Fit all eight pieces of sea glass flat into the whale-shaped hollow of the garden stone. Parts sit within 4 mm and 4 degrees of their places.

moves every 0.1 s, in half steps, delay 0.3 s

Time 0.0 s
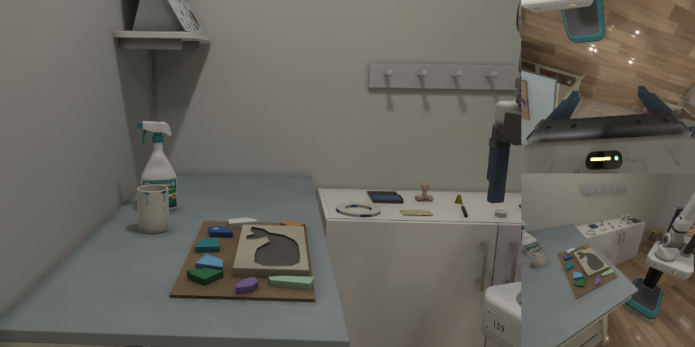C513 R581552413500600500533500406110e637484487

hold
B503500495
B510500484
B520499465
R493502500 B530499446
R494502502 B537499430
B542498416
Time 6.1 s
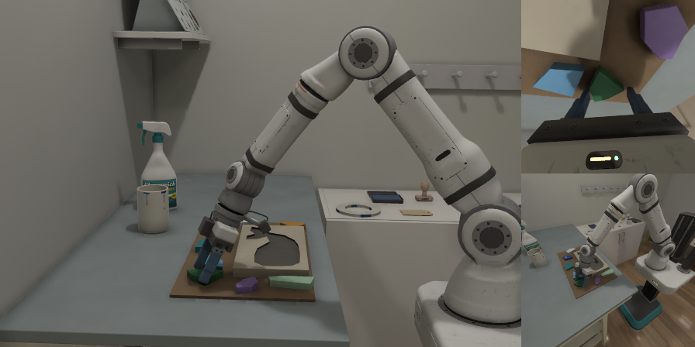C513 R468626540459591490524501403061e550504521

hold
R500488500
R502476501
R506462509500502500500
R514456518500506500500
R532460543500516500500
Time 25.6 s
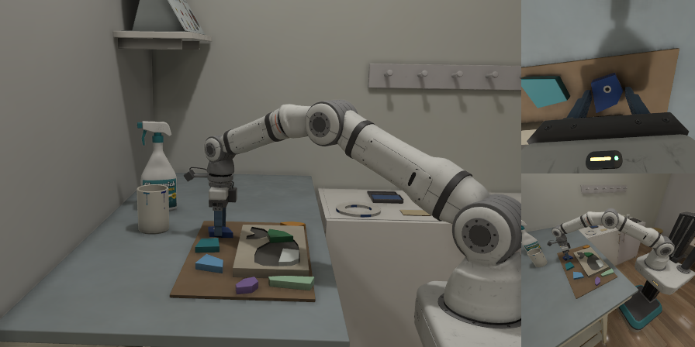C513 R474628620500600500508500600062e540542559

hold
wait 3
R500486500
R500470500
R503456495500494500500
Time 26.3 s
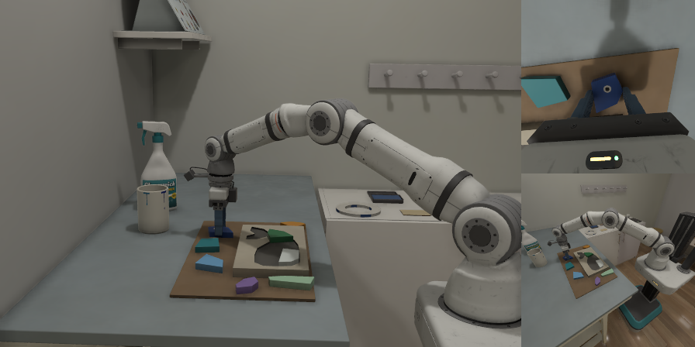C513 R474628620500600500508500600053e540542559

R507448488500484500500
R514452471500464500500
R523464451500440500500
R531478435500420500500
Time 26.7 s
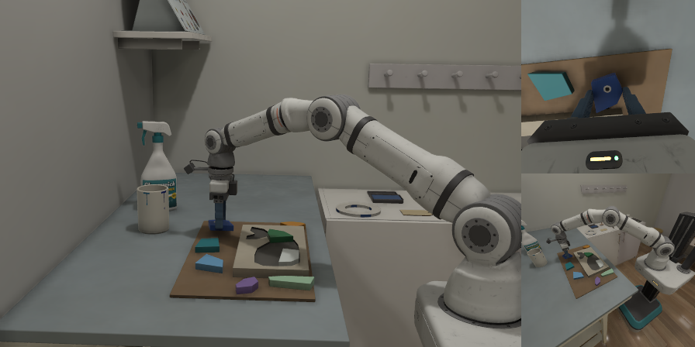C513 R475620619500600500502500600053e541537558

R536490428500410500500
R537498426500406500500
R538500424498404499500
R536500423498402499500
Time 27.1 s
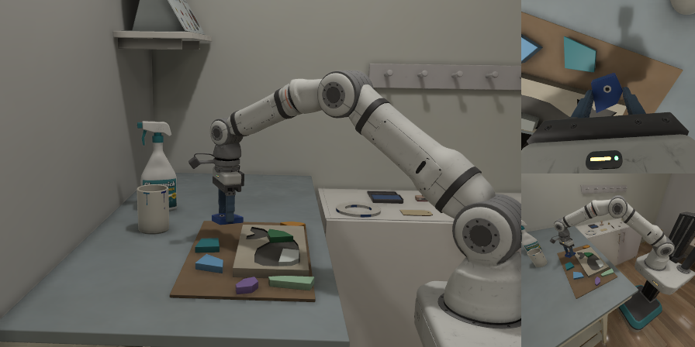C513 R481615606499600500450499587053e547522549

R538498424500402500500
R538498424500404500500
R538498424498404499500
R535500425499404497500
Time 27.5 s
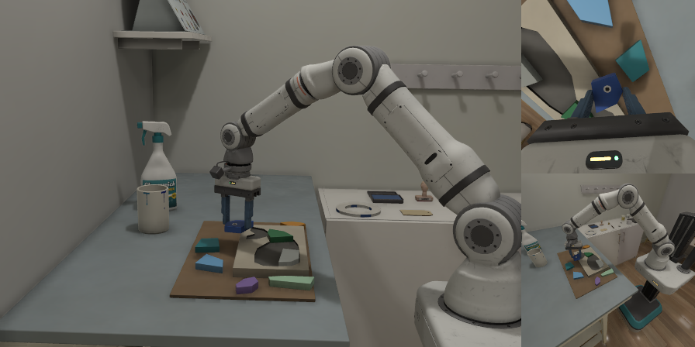C513 R488615590499600500405499532053e553510540

R535500425501404498500
R538500424500402500500
R537502426498404499500
R532508433498414499500
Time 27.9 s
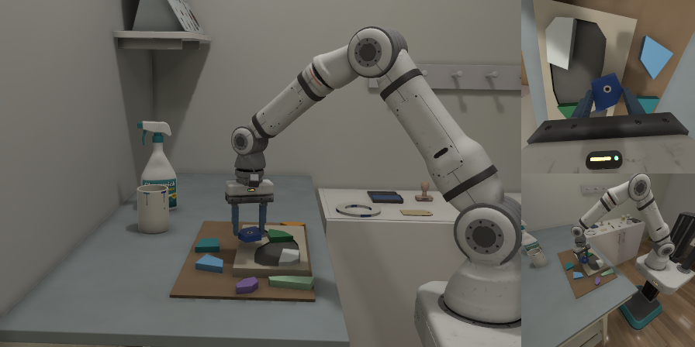C513 R496615573500600500408500461053e559502531

R526512443498428499500
R518510464500452500500
R511504483500476500500
R504502493
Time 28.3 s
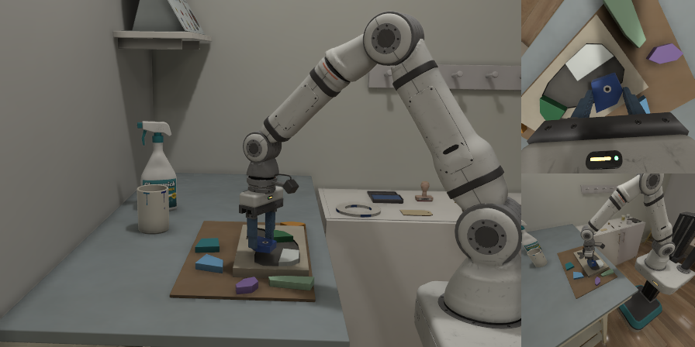C513 R503617559501600499449500414053e564497523

R501500498500498500500
hold
R500498500
hold
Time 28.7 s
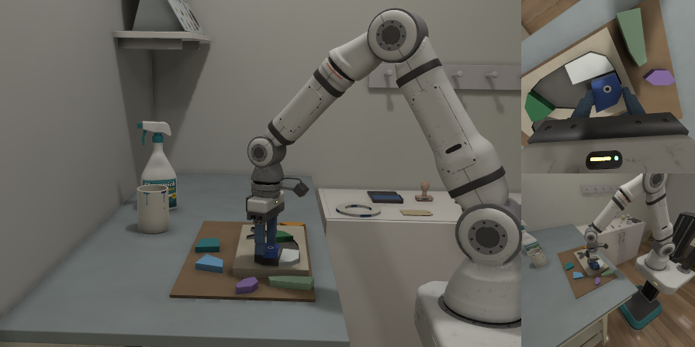C513 R504618556501600500459500409053e564496522

R498502499
R498506499
R500510500
R500510500
R502510501
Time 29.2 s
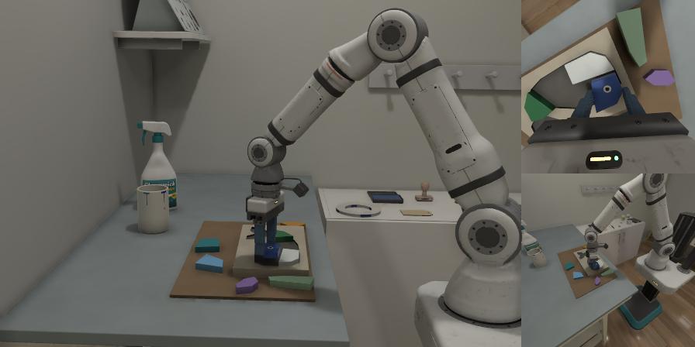C513 R504618556501600500459500409053e564497522

R502510501
R503510502
R502510501
R501510498
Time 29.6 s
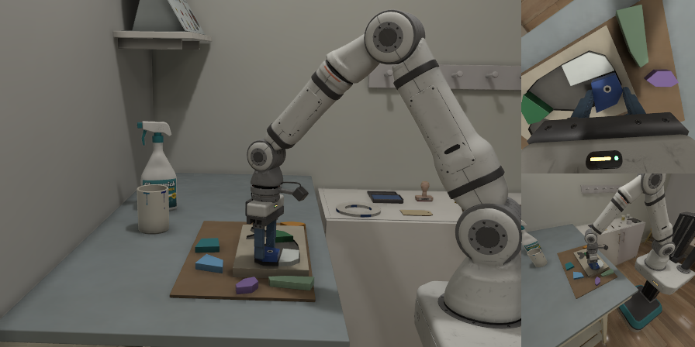C513 R504621556501600500459500409053e563497523

R501510498
R501506498
hold
hold
